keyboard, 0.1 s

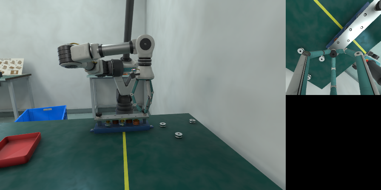R 7 238 688, -1 100 0, -36 -1 93, 21, tips 0 -16 199, 14 8 199, -15 9 199. Base. Camera 329, 0 24 97, 100 0 0

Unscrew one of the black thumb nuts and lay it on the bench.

> q12 x15
